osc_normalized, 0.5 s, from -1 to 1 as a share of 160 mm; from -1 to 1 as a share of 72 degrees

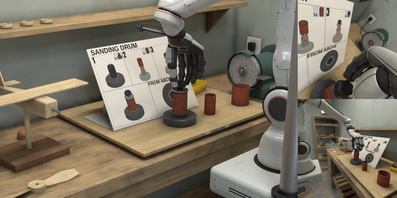R 537 -46 177, -2 0 -100, 38 -93 -1, 53, tips 21 29 176, 30 103 178, 6 103 178, -18 104 173, -39 107 155. Base. Camera -655 1157 660, 71 -63 -31, -66 -75 0

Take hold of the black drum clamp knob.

[-0.025, 0.017, 0.004, 0.010, -0.006, 0.563, 0.23, 0.000, 0.000, 0.000, 0.000, 0.000, 0.000, 0.000, 0.000, 0.000, 0.000, 0.000, 0.000, 0.000, 0.000, 0.000, 0.000, 0.000, 0.000]
